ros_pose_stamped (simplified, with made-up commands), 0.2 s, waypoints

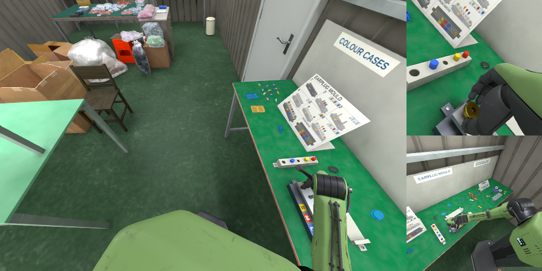R 456 -328 80, 0 0 -100, 77 -63 0, 36, tips 15 21 124, 24 72 125, 6 72 125, -10 40 66. Base. Camera 117 28 691, 54 23 -81, 39 -92 0
pose: {position: {x: 0.4565, y: -0.3278, z: 0.0799}, orientation: {x: 0.903, y: 0.429, z: -0.001, w: 0.002}}
gripper: {position: 0.0358}
thumb: {thumb_x: 0.0153, thumb_y: 0.0212, thumb_z: 0.1245}
index: {index_x: 0.0238, index_y: 0.0719, index_z: 0.1254}
middle: {middle_x: 0.0063, middle_y: 0.0721, middle_z: 0.1254}
ring: {ring_x: -0.0100, ring_y: 0.0404, ring_z: 0.0657}
base: {forward: 0.0000, left: 0.0000, turn_left: 0.000}

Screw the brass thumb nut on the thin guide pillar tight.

pose: {position: {x: 0.4624, y: -0.3271, z: 0.0798}, orientation: {x: 0.903, y: 0.430, z: 0.000, w: 0.001}}
gripper: {position: 0.0356}
thumb: {thumb_x: 0.0155, thumb_y: 0.0214, thumb_z: 0.1245}
index: {index_x: 0.0237, index_y: 0.0716, index_z: 0.1254}
ring: {ring_x: -0.0100, ring_y: 0.0403, ring_z: 0.0657}
